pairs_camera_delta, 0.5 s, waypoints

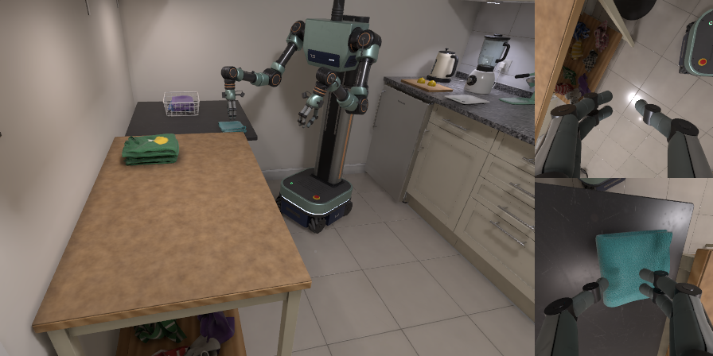R -209 -358 1798, 0 94 34, 33 32 -89, 42, tips 0 -30 146, 12 29 147, -12 29 147. L 183 -258 1494, -34 85 40, 70 -6 71, 31, tips 0 24 145, 12 -24 146, -12 -23 146. Base. Camera 632, 5 -86 -50

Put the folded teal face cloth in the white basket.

R: position x=-5 y=-3 z=+12 grip=+1 thumb thumb_x=+0 thumb_y=+0 thumb_z=+0 index index_x=+0 index_y=+0 index_z=+0 middle middle_x=+0 middle_y=+0 middle_z=+0 | L: position x=+0 y=+0 z=+0 grip=-1 thumb thumb_x=+0 thumb_y=+0 thumb_z=+0 index index_x=+0 index_y=+0 index_z=+0 middle middle_x=+0 middle_y=+0 middle_z=+0 | base forward=+0 left=+0 turn_left=+0.0
